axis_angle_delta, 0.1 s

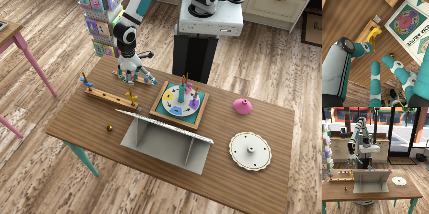R 501 -300 231, 7 2 -100, 86 -50 5, 25, tips 0 -21 146, 113 -36 129, 12 17 147, -12 17 146, -113 -37 129. Base. Camera 1189 -73 1061, -55 -7 -83, -13 99 -1

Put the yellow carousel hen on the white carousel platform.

position: 0.8 -1.7 -1.5; rotation: -0.32 0.95 -0.02 4.1; gripper: 2.5; thumb: 0.0 0.0 0.0; index: 0.0 0.0 0.0; middle: 0.0 0.0 0.0; ring: 0.0 0.0 0.0; little: 0.0 0.0 0.0
base: 0.0 0.0 0.0
